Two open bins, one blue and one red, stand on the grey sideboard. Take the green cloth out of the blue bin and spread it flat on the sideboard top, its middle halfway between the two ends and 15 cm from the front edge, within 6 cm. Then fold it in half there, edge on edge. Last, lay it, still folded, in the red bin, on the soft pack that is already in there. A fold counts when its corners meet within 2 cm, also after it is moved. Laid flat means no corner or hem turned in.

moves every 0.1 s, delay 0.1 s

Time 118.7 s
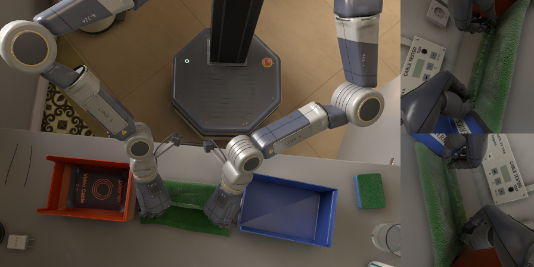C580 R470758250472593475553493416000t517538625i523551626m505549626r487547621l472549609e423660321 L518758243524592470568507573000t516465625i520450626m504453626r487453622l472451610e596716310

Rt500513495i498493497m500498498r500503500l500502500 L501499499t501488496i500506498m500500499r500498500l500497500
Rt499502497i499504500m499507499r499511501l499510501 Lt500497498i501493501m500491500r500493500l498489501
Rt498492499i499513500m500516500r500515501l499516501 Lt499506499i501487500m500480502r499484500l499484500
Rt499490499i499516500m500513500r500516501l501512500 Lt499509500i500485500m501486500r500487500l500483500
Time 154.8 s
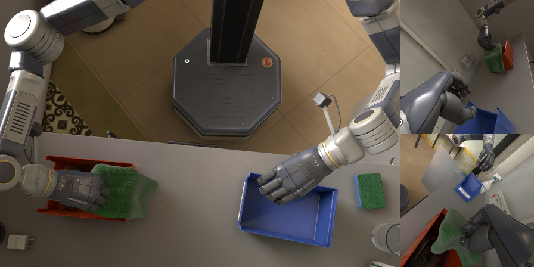C580 R442725259514598488599485492004t515531625i521550626m504550627r487547621l472549609e413689338 L542709264467593481580538546030t515476624i521430625m504431625r487431622l472428609e628715327

R483514503500500503500
R485512502500500502500
R488510502500500502500
R492507502
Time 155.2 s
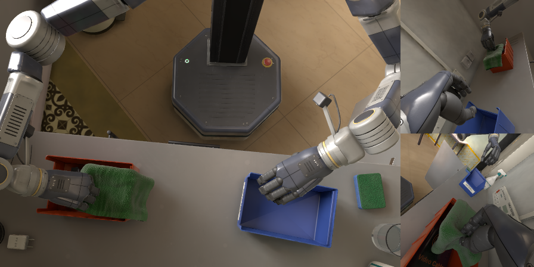C580 R434731260511599489599488492004t515531626i521550625m504550627r487547621l472549609e413690338 L542709264467593481580538546030t515476624i521430625m504431625r487431622l472428609e628715327

R495504502
hold
R500499501
hold
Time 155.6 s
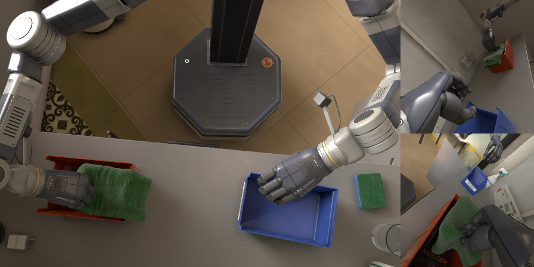C580 R432733260510599489599489492004t515531626i521550625m504550627r487547621l472549609e413691338 L542709264467593481580538546030t515476624i521430625m504431625r487431622l472428609e628715327

hold
hold
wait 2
R499501501
R497503502
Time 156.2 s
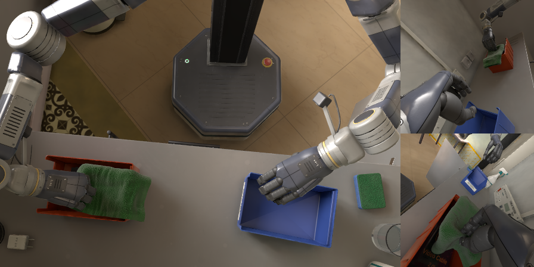C580 R432733260510599489599489492004t515531626i521550625m504550627r487547621l472549609e413691338 L542709264467593481580538546030t515476624i521430625m504431625r487431622l472428609e628715327

R495507503500500501500
R492511503
R489514503500500501500e501500497
R488516503
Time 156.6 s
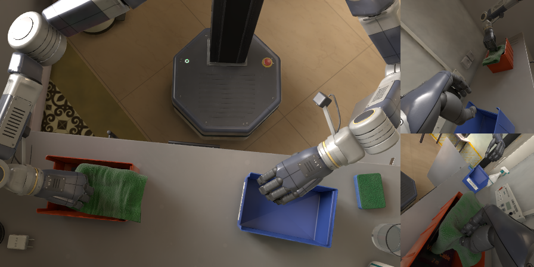C580 R429736260509599489599490492004t515531626i521550625m504550627r487547621l472549609e414692338 L542709264467593481580538546030t515476624i521430625m504431625r487431622l472428609e628715327

R488516503500500502500
R489516503500500502500
R490515502500500502500
R491514502500500502500
